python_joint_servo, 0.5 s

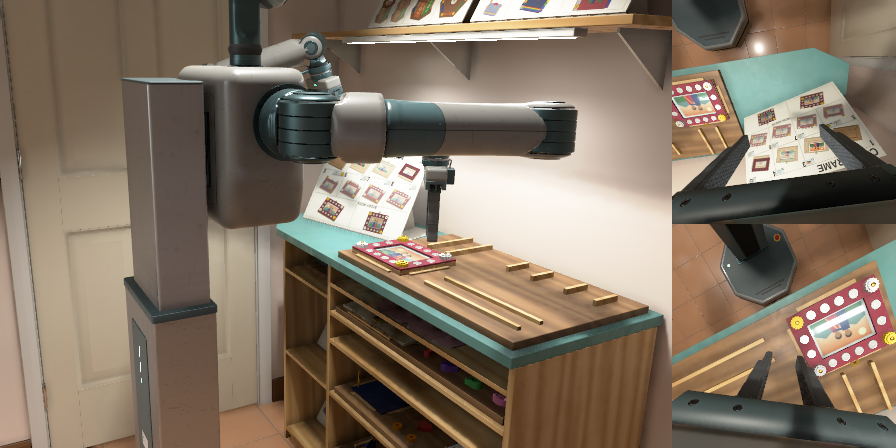R joints 90 24 -94 115 -92 87 -53, 502 -41 126, 0 0 -100, 58 82 0, 43. L joints 107 78 -85 117 93 -95 39, 524 465 314, 30 -1 -95, 1 100 0, 128. Torso joints 757. Base. Camera -429 -1198 524, 48 84 -25, 87 -50 2
right.servo_j([1.563, 0.410, -1.635, 2.014, -1.613, 1.511, -0.919])
right.gripper.move(0.043)
left.servo_j([1.874, 1.360, -1.476, 2.046, 1.616, -1.650, 0.681])
left.gripper.move(0.128)
torso.move(0.757)
base.move(0.000, 0.000, 0.000)

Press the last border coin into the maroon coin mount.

right.servo_j([1.633, 0.636, -1.579, 2.140, -1.514, 1.571, -1.021])
right.gripper.move(0.117)
left.servo_j([1.872, 1.361, -1.478, 2.044, 1.614, -1.649, 0.678])
